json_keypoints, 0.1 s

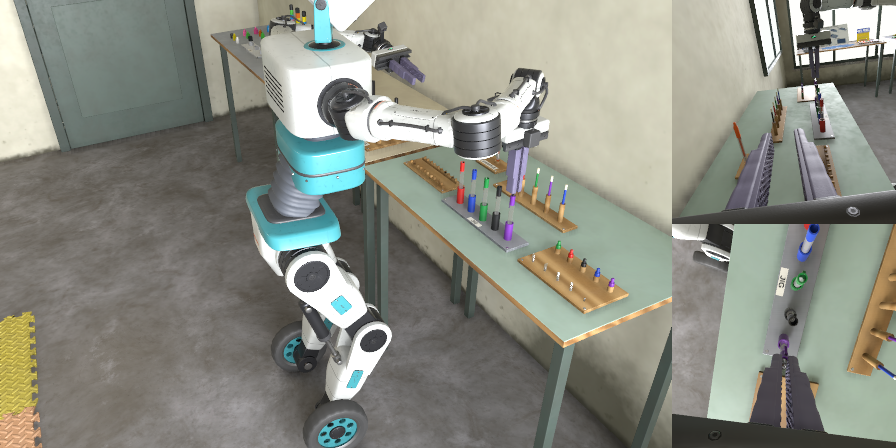R 424 -332 159, 0 0 -100, 99 16 0, 6. L 448 250 243, 20 -95 -24, -98 -21 0, 26. Base. Camera -386 -1405 890, 26 80 -54, 94 -34 -4
{"right": {"points": [424.2, -331.5, 278.6, 411.6, -334.0, 158.5, 437.1, -329.7, 158.6]}, "left": {"points": [423.8, 364.3, 271.6, 425.4, 245.6, 242.6, 470.2, 255.0, 242.6]}, "base": [0.0, 0.0, 0.000]}

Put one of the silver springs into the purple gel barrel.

{"right": {"points": [424.1, -331.4, 271.2, 411.3, -334.0, 151.2, 437.2, -329.6, 151.2]}, "left": {"points": [423.9, 364.3, 271.6, 425.5, 245.6, 242.5, 470.3, 255.0, 242.6]}, "base": [-0.1, 0.0, 0.000]}
